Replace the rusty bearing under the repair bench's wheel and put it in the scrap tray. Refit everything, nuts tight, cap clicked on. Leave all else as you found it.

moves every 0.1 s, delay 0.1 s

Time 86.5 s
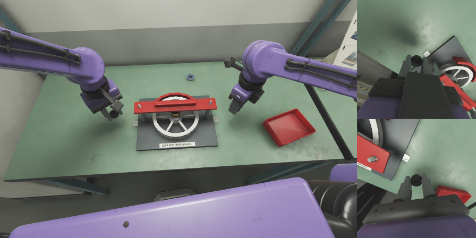C560 R552628336500600500571500571029e623566293 L444628328500600500580500559029e430509272 E491561

R516551499500504500500 L485551497500514500500
R508541499 L492541498500509500500
R503531499 L497531499
R501519499 L499519499501502500500
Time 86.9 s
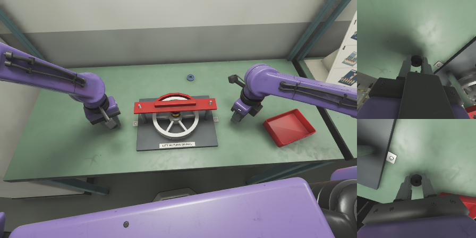C560 R558645336500600500574500568029e625571289 L438645327500600499589500546029e426519284 E491561

hold
hold
hold
hold
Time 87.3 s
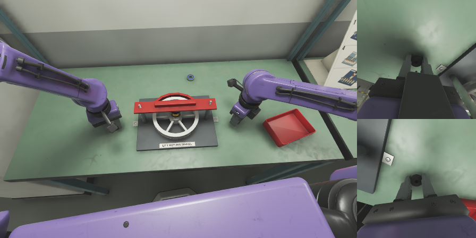C560 R558647336500600500574500568029e625572290 L438647327500600500589500545029e427520285 E491561

R500501500500500500517 L500501500500500500517
hold
hold
hold
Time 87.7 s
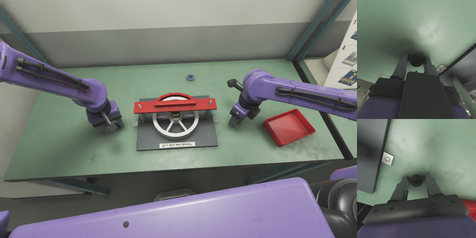C560 R558648336500600500574500568046e625572290 L438648327500600500589500545046e427520285 E491561

R500492500
R500480500
R499464500500503500500
R498449500500509500500
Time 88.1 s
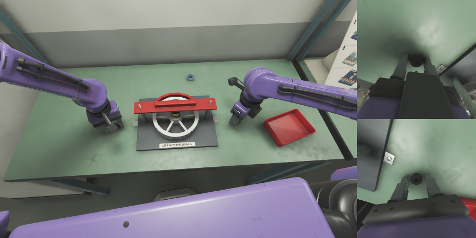C560 R558642336500600500574500567046e625571289 L438648327500600500589500545046e427521285 E491561

R491439500500522500500
R479435499500538500500
R465439500499552500494e484479526
R453448500499561500500
